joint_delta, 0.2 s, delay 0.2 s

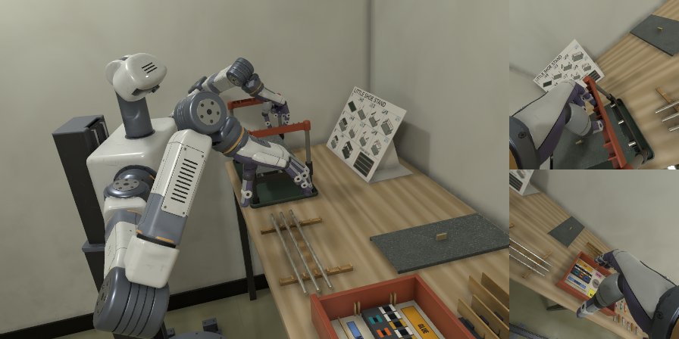R joints 81 72 -27 119 -85 103 -152, 411 -325 1184, 5 3 -100, 95 29 6, 96, tips 15 -12 123, 21 106 124, 4 106 125, -13 107 122, -28 104 102. L joints 132 81 -98 133 -96 95 -115, 408 327 1094, -1 -1 -100, -96 -26 1, 21, tips 15 -22 125, 15 -73 125, 7 -43 67, -10 -40 59, -21 -39 54. Torso joints 628. Base. Camera 453 -1037 1572, -9 90 -42, 99 5 -11

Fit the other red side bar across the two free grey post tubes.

R499501500500500499500500 L508491510488514511496499t500501500i500502501m499499506r500500507l500500503 B500500500
